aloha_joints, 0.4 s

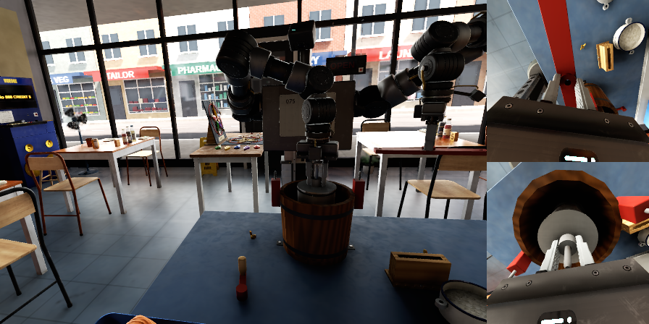R joints 117 -2 -109 108 -62 20 -144, 426 8 222, 0 0 -100, 28 96 0, 31. L joints 141 48 -121 134 -75 30 -130, 385 321 319, 0 0 -100, 86 -51 0, 29. Torso joints 696. Base. Camera 1150 -84 482, -95 -17 -26, -16 99 -5
[2.463, 0.842, -2.109, 2.339, -1.304, 0.516, -2.274, 0.27, 2.044, -0.035, -1.909, 1.880, -1.090, 0.350, -2.509, 0.28, 0.696, 0.000, 0.000, 0.000]

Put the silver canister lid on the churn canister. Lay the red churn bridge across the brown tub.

[2.465, 0.842, -2.108, 2.338, -1.305, 0.518, -2.275, 0.00, 2.024, -0.040, -1.919, 1.882, -1.085, 0.328, -2.507, 0.47, 0.696, 0.000, 0.000, 0.000]
